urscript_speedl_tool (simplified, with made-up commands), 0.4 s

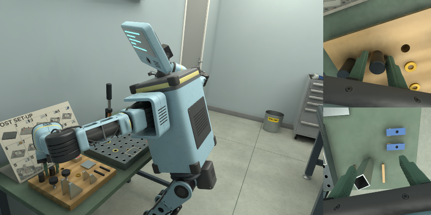R -11 509 1635, -13 99 5, 33 -1 94, 82. L -479 701 903, 0 100 0, 86 0 52, 35. Base. Camera 719, 2 35 94, 100 -6 0

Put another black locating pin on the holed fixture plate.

right: speedl(in_tool([0.000, 0.000, 0.000, 0.00, 0.00, 0.00]), a=5)
right: rq_move(66)
left: speedl(in_tool([0.000, 0.000, -0.006, 0.00, 0.00, 0.00]), a=5)
left: rq_move(255)
set_base([0.000, 0.000, 0.000])
